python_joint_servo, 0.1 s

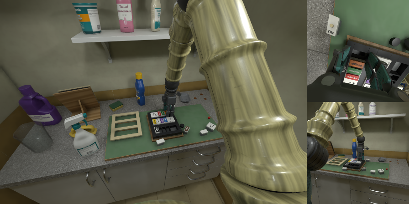R joints 137 -1 -10 106 17 -32 73, 723 -293 76, 0 2 -100, -100 7 1, 54. Torso joints 665. Base. Head -15 38. Camera 134 -24 656, 76 -21 -61, -27 -96 0
arm.servo_j([2.389, -0.021, -0.170, 1.857, 0.289, -0.567, 1.281])
arm.gripper.move(0.054)
torso.move(0.665)
base.move(0.000, 0.000, 0.000)
head.move(-0.269, 0.659)

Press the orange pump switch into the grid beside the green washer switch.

arm.servo_j([2.387, -0.029, -0.173, 1.855, 0.287, -0.569, 1.286])
